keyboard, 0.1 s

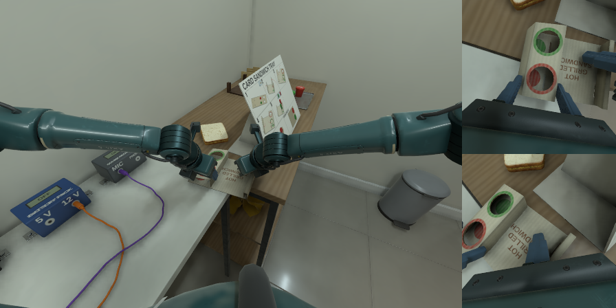R 42 426 438, -31 80 52, 86 0 51, 0. L -84 405 395, 14 88 46, 93 5 -37, 67. Base. Head 6 40. Camera 443, 0 64 77, 100 0 0

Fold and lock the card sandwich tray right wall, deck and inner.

L> a3 f1 w1 i1 j1 x3
